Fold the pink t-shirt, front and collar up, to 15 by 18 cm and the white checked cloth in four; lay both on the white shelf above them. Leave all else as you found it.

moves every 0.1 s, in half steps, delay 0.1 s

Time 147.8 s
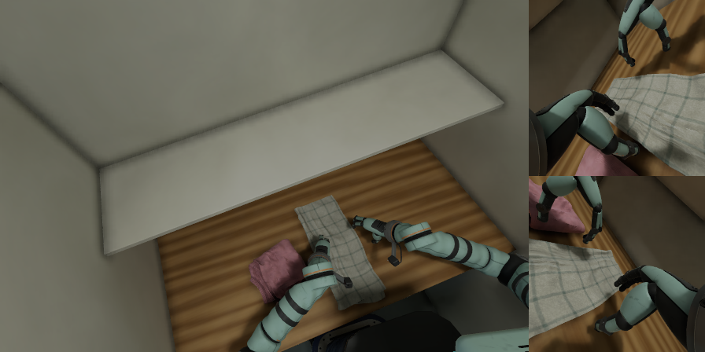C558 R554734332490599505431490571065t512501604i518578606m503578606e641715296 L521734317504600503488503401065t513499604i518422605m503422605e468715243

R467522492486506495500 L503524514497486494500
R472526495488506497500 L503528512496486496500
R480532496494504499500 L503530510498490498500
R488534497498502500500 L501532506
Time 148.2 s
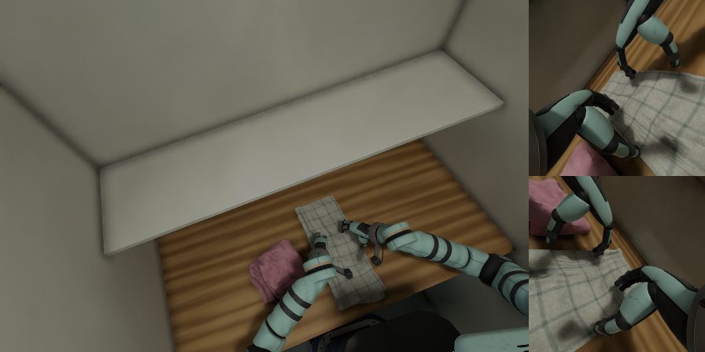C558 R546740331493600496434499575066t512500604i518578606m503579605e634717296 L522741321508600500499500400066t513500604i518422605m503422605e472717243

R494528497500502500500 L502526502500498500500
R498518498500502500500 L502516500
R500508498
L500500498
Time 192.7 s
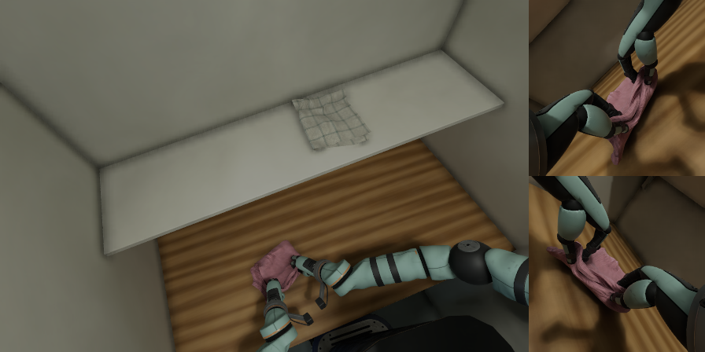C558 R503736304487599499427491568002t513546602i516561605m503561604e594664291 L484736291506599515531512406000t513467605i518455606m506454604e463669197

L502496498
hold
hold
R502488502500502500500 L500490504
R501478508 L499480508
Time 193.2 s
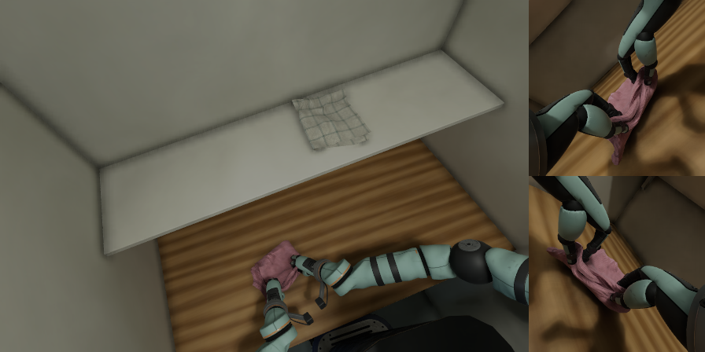C558 R502734305487599499427491568002t513546602i516561605m503561604e594664291 L484734291506599515531512406000t513467605i518455606m506454604e463669198

R503470514500506502500e504486519 L500468516498504500500
R504462519502508502500e506484523 L502458522498506500500
R506458519502508502500e508486521 L501456524498506500500
R506458519500508502500e506482523 L501456524498504500500
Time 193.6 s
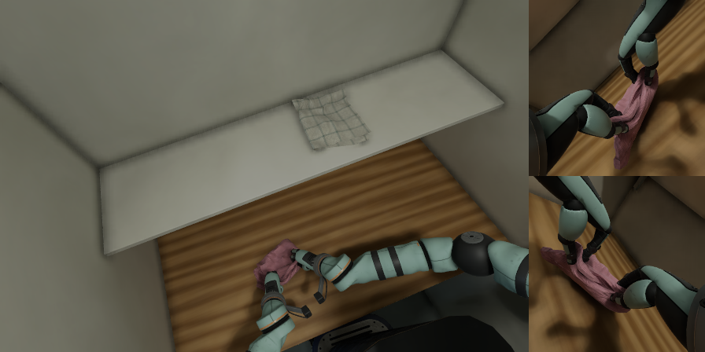C558 R503728309486599500431490571002t513546602i516561605m503561604e595661296 L484727296507599513527511404000t513467605i518455606m506454604e459666202

R506458519500508500500e506482521 L501456526498504500500
R506458517502508500500e506488517 L503456526498506500500
R508460519502508500500e508490515 L503456526500506500500
R510460519500508500500e508488515 L505458529502506500500
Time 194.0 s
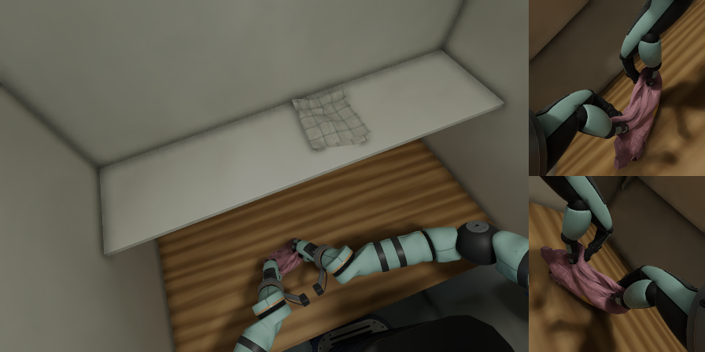C558 R504719313486599502435489576002t512546602i516561605m503561604e597658300 L484718302507599512524510403000t513467605i518455606m506454604e454662209

R512460521498508500500 L507458531
R514460522500508500500 L509458529500504500500
R516462520500508500500 L509458527500506500500
R514460516500508500500 L509456527500506500500
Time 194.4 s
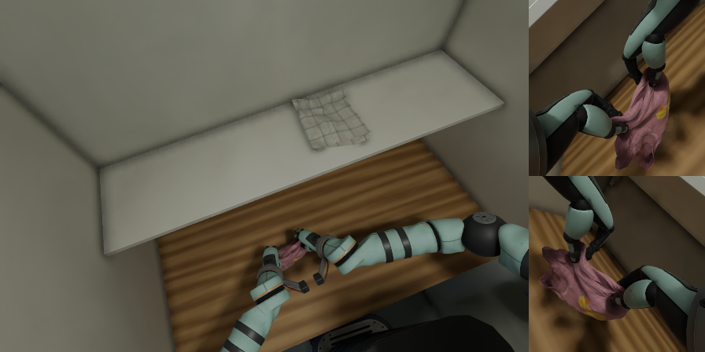C558 R506711318486599502440490580002t512546602i516561605m503561605e600655304 L485709309508599512520510403000t514467605i518455606m506454604e452659215

R515458512500508500500 L510456523500506500500
R515456508500506500500 L510456517502506500500
R516454504500504500500e510484517 L513452513502504500500
R516454504500506500500 L513452513500504500500
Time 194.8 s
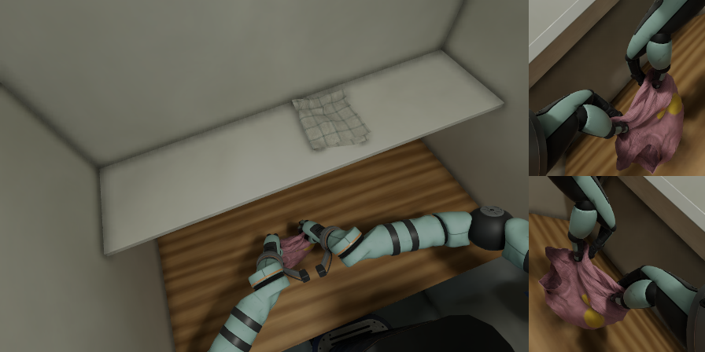C558 R509701320486599502444490582002t512546602i516561605m503561605e603653307 L487700313508599512516511402000t514467605i518455606m506454604e450656220

R514454501 L511452513500504500500
R514456501500504500500 L511454509500504500500
R512466499 L510466505500504500500e490480515
R508476497500502500500 L508476503
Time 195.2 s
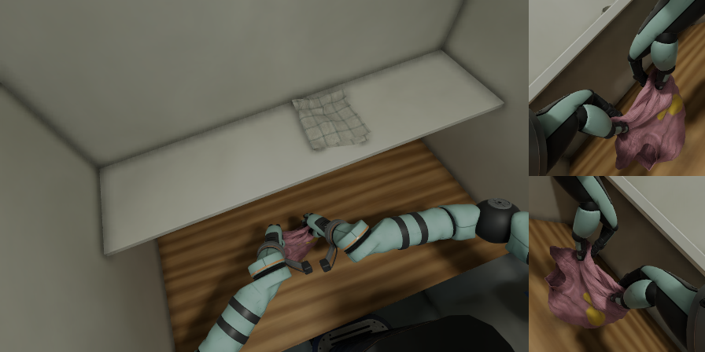C558 R512693321486599502447490584002t512546602i516561605m503561605e605651309 L489691316509599512513511401000t514467605i518455606m506454604e448652225

L504486500
hold
R502496498
hold
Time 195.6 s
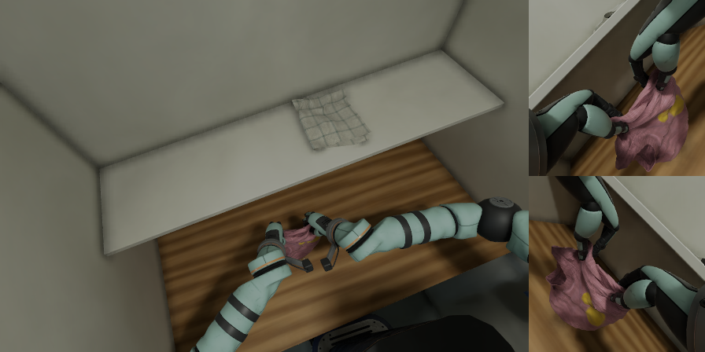C558 R512692321486599502447491584002t512546602i516561605m503561605e605651309 L489690316509599512513511401000t514467605i518455606m506455604e448651225

hold
hold
hold
hold
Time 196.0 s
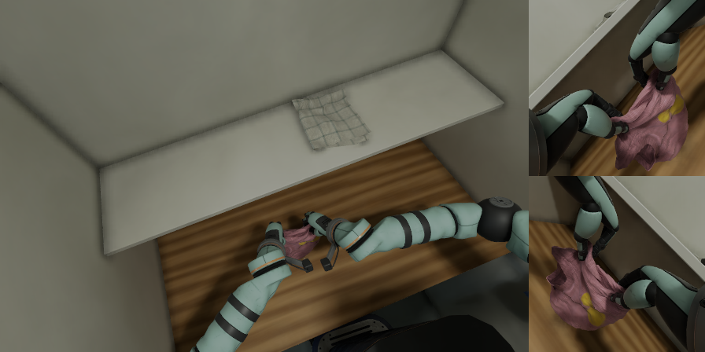C558 R512692321486599502447491584002t512546602i516561605m503561605e605651309 L489690316509599512513511401000t514467605i518455606m506454604e448651225

hold
hold
hold
hold
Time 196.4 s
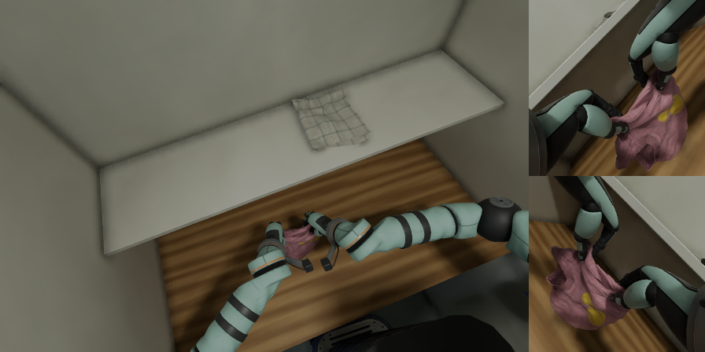C558 R512692321486599502447491584002t512546602i516561605m503561605e605651309 L489690316509599512513511401000t514467605i518455606m506454604e448651225

hold
hold
hold
hold
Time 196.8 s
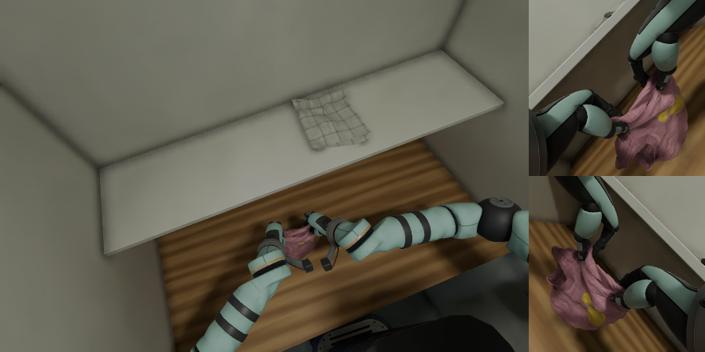C558 R512692321486599502447491584002t512546602i516561605m503561605e605651309 L489690316509599512513511401000t514467605i518455606m506454604e448651225

hold
R504484500 L504484498502500502500
R506468501 L506468501
R510450503502502502500 L508450503502502500500
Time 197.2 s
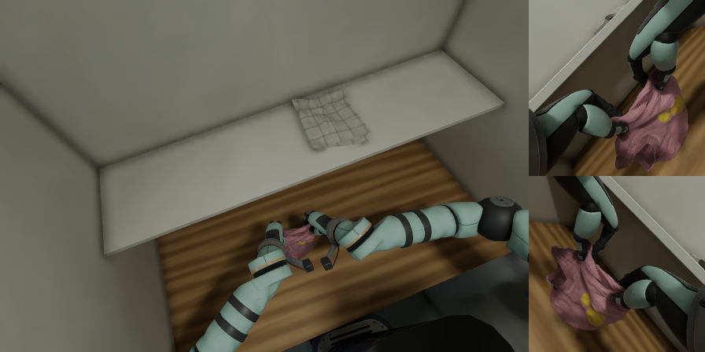C558 R512687321486599503447490584002t512546602i516561605m503561605e605650310 L490686316508599513513512402000t514467605i518455606m506454604e447650226

R512436503504502502500e504476517 L508436505504502500500
R510430503504500502500e502470518 L507430507
R510430505504500502500e500472516 L507430507504500500500
R510430505504500502500 L508430505504502500500
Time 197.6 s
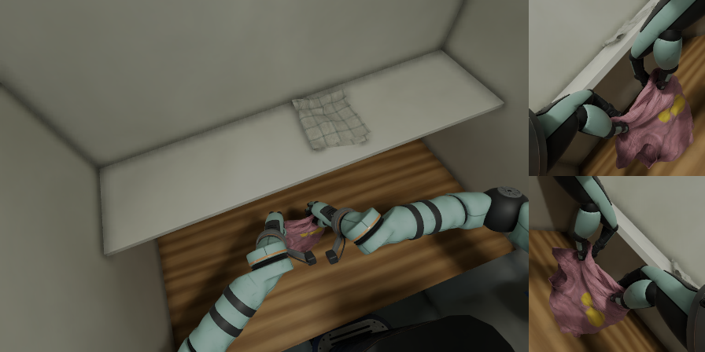C558 R514674322484599505448487584002t512546602i516561605m503561605e606644313 L491673318508598515512514402000t514467605i518455606m506454604e445644230

R508430503504500502500 L506430505504502500500
R508428505504502502500 L506428505504502500500
R508430505506502503500 L506428503506500501500
R506428503506500503500 L506428503506500501500
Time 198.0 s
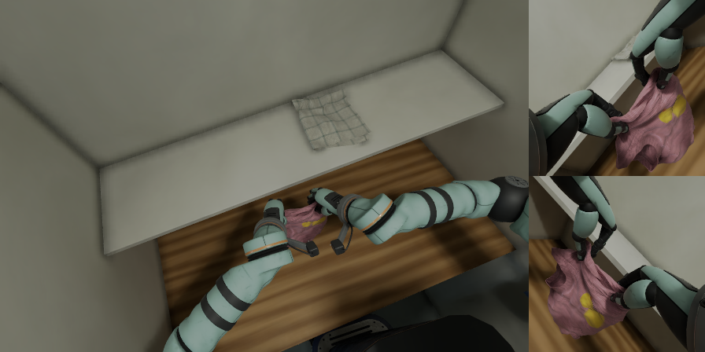C558 R515659324482598509449483584002t512546601i516561605m503562605e606639316 L492657319508598519511518402000t514467605i518455606m506454604e443636234

R506428505506500505500 L504428502506500501500
R506430505508502505500 L504428504508498501500
R506430505508502503500e493462511 L504428504508500501500
R506430505506500505500e495458512 L504428504508500503500
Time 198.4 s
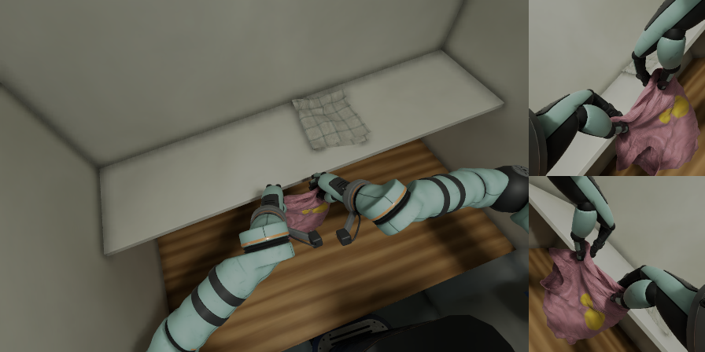C558 R515642325479597514450477583002t512546601i516561605m503562605e604631318 L492640321507597525511524404000t514467605i518455606m506454604e441628237

R503430506506500505500 L504430504508500501500
R503432508508502505500 L501432506508500501500
R503432510508502505500 L499432508508498501500
R498430516508500505500 L496428516508498501500
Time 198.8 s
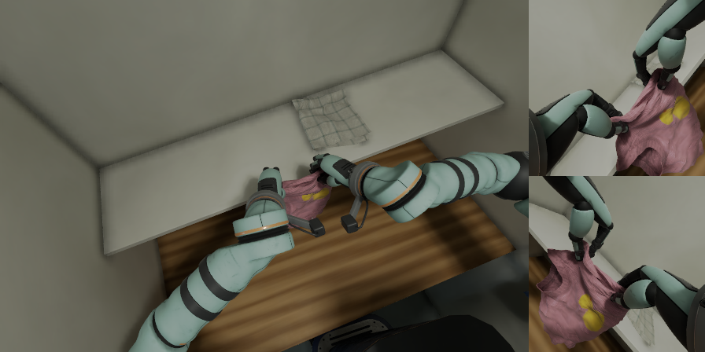C558 R515629328476595518451472583002t512547601i516561605m503562605e603623320 L492627323507595530512529405000t514467605i518455606m506454605e441620241

R494430523508500505500 L496428524508500501500t504464478
R491438531508502505500 L493436531510500501500
R490446537508502505500 L488446537510498501500
R487464545506500505500 L483462545508498501500e515504532
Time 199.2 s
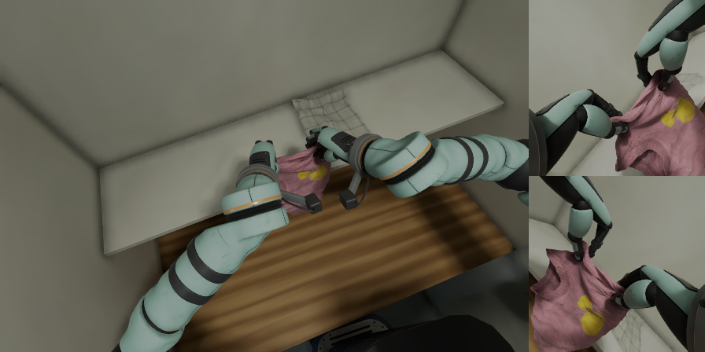C558 R512615335474594523452466581002t512547601i516561605m503562605e601615320 L489613330506593536513535407000t514467605i518454606m506454605e442614246

R484480553 L483478550
R480488558 L480488558
R479492564 L479492564
R481502562 L480502560
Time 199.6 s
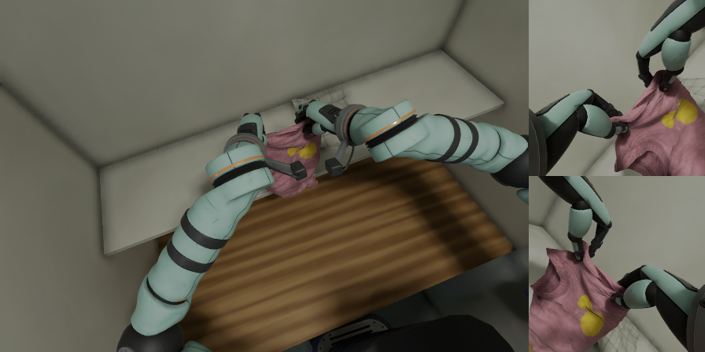C558 R507612348473593524452466581002t512547601i516561605m503562605e598612320 L484610344506593537513536408000t514467605i518454606m506454605e447616254

R484510553 L482508552
R490510537 L488510537502500502500
R496508522 L494508521
R499504508 L499504508
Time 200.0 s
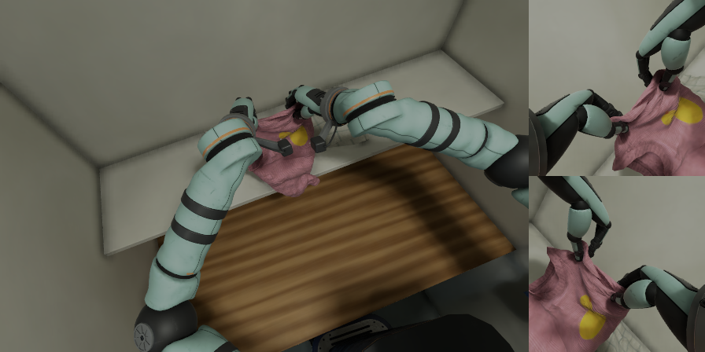C558 R504615358473593524453465581002t512547601i516561605m503562605e595611319 L480613353506593537512536408000t514467605i518454606m506454605e450618259

hold
R504498496502500500500
hold
hold
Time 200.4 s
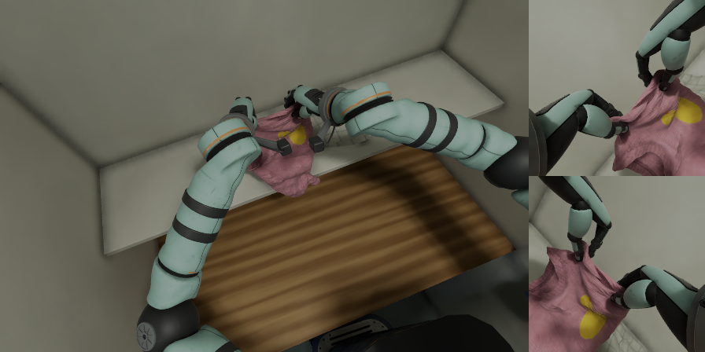C558 R503615358473593525453465581002t512547601i516561605m503562605e595612319 L480613353506592538512537408000t514467605i518454606m506454605e450618259

hold
hold
R504496498
hold
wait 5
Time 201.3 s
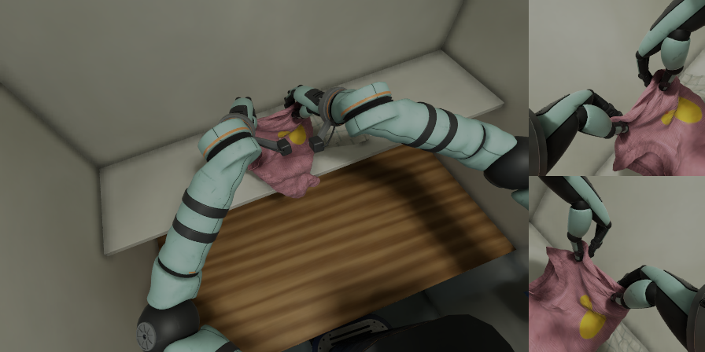C558 R503615358473593525453465581002t512547601i516561605m503562605e595612319 L480613353506593538512537408000t514467605i518454606m506454605e450618259

R504488498502502502500 L502486498502500500500
R504476498506502505500 L502474500506500501500
R502464500510500505500 L500464502510498501500
R502456504511500507500 L499454506512498501500
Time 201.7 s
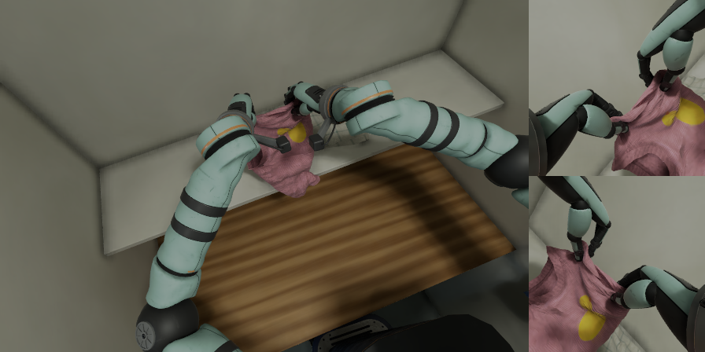C558 R503610359470591530454459579002t512547601i516561605m503562605e595610319 L480607354505590542513541410000t514467605i518454606m506454605e450617259

R501454510511502507500 L499452510512500501500
R499456514511502507500 L497454514512498501500
R497458514511502507500 L494456515514498501500
R496460518513502509500 L494458517514498501500
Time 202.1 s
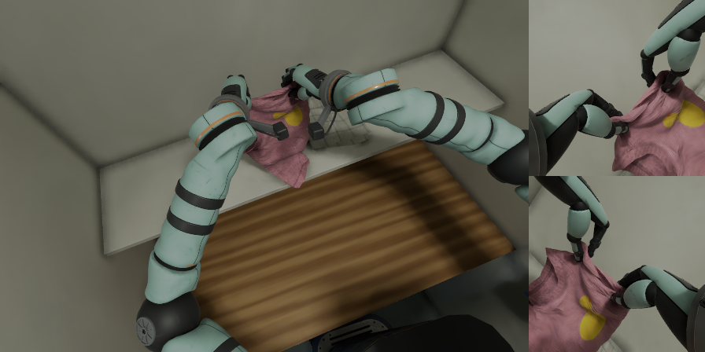C558 R502601363466586537458450576002t512547601i516561605m503562605e594606318 L478598358504586551513550414000t514467605i518454607m506454605e451614261

R496460522513502509500 L494458521516498502500
R495462528513502509500 L493460525516498502500
R493470531513502507500 L491468529516498502500
R491480533513502507500 L491478531516498504500
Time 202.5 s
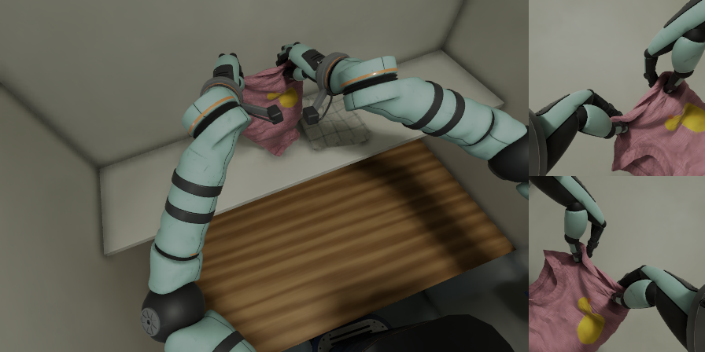C558 R499594369462581545461442572002t512547601i516561605m503562605e592603317 L476591364503581559514558420000t514467605i518454607m506454605e454613265

R490488535511500509500 L491488533514498503500
R491494533511500507500 L489494533512500501500
R493496525510502505500 L493496527510500501500
R498498516t505524484 L496496516
